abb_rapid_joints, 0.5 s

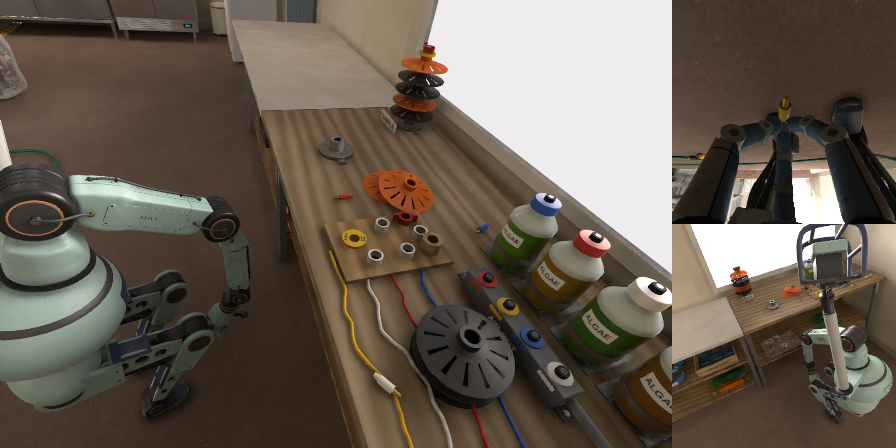R joints 5 99 69 19 31 117, 218 9 125, -49 19 -85, -70 -66 27, 9, tips 0 -12 147, 11 7 147, -11 6 147. Torso joints 26. Base. Camera 100 -731 1324, 51 53 -67, 78 -62 10
MoveAbsJ [4.5,98.9,68.7,18.7,30.6,117.3], vmax, fine, tool0;
g_MoveTo 9.1;
Set_thumb [0.0,-12.3,146.8];
Set_index [11.2,6.6,146.8];
Set_middle [-10.8,5.9,146.5];
Set_torso [25.6];
Set_base [0.0,0.0,0.0];

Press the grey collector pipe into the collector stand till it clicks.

MoveAbsJ [4.5,99.1,68.6,18.7,30.7,117.3], vmax, fine, tool0;
g_MoveTo 9.8;
Set_index [10.7,6.0,146.3];
Set_middle [-10.3,6.6,146.3];
Set_base [0.2,-0.1,0.0];
